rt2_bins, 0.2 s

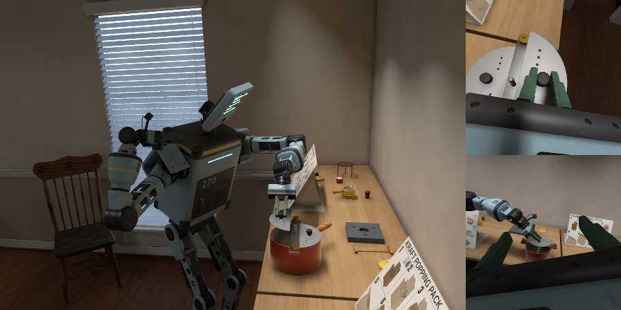R 254 -320 525, 81 58 -7, 57 -74 35, 110. L 558 -112 215, 37 -66 -65, -87 -50 0, 21. Base. Camera 1321 -1230 838, -64 72 -27, 75 65 -5

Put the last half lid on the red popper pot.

0 128 128 128 128 128 128 0 128 128 128 128 128 128 255 128 128 128
